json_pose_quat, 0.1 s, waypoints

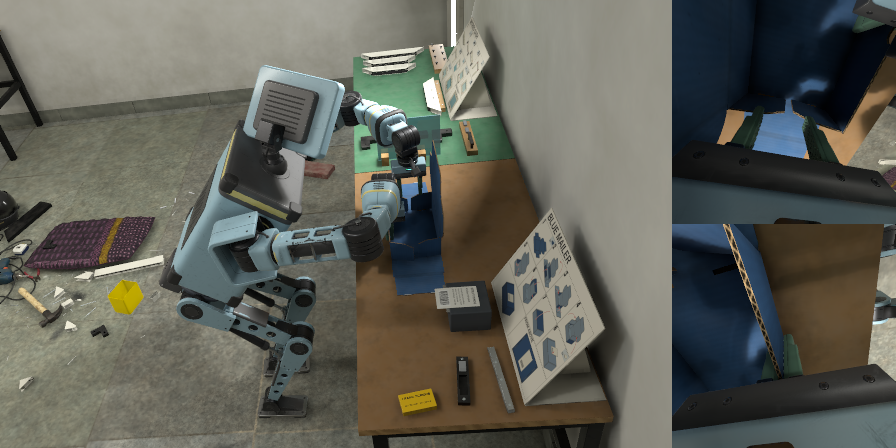R 487 -15 16, 2 0 -100, -100 1 -2, 3. L 569 121 84, 2 -1 -100, -100 0 -2, 54. Base. Camera 488 -1554 1326, -9 78 -63, 99 1 -12
{"right": {"position": [0.487, -0.015, 0.016], "rotation": [0.008, -0.704, 0.710, -0.007], "gripper": 0.003}, "left": {"position": [0.569, 0.121, 0.084], "rotation": [0.002, -0.708, 0.707, -0.011], "gripper": 0.054}, "base": [0.000, 0.000, 0.000]}

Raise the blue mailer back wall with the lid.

{"right": {"position": [0.487, -0.016, 0.004], "rotation": [0.001, -0.701, 0.714, -0.003], "gripper": 0.000}, "left": {"position": [0.562, 0.121, 0.071], "rotation": [-0.003, -0.704, 0.711, -0.004], "gripper": 0.056}}
